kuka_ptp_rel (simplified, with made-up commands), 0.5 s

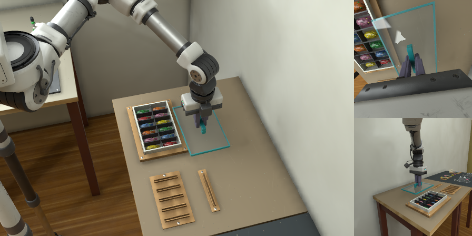R joints -48 103 111 112 86 66 34, 695 -31 64, 1 0 -100, 99 -10 1, 11. Torso joints 645. Base. Camera 303 -786 1071, 25 60 -76, 93 -38 0

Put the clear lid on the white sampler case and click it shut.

PTP_REL {A1 -15.54, A2 4.03, A3 3.00, A4 17.92, A5 6.91, A6 -4.53, A7 -1.99}
GRIP(0.0)
